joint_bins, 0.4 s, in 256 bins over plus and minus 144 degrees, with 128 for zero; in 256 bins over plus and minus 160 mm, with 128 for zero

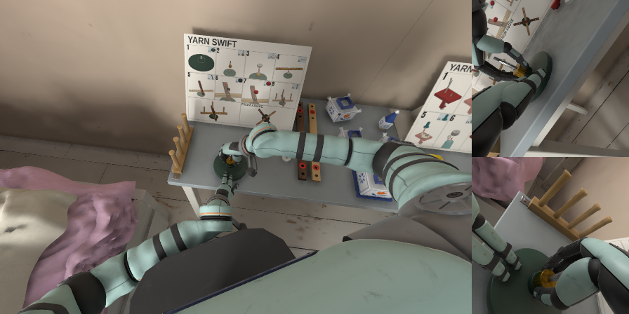R joints 31 47 -55 103 52 -52 31, 429 -136 40, -1 -1 -100, 73 68 -2, 20, tips 12 24 104, 18 57 104, 3 57 105. L joints 26 8 -72 93 11 -86 76, 323 -71 1, 10 11 -99, -86 51 -3, 25, tips 46 -87 63, 22 -121 81, 4 -129 86. Torso joints 279. Base. Camera 110 -18 671, 45 -19 -87, -33 -94 4

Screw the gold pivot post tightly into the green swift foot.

118 114 138 131 109 103 163 17 127 125 130 128 130 129 128 128 128 128 128 128 128 128 128 128 31 128 128 128 128 128 128 128 128 128 128 128 128 128
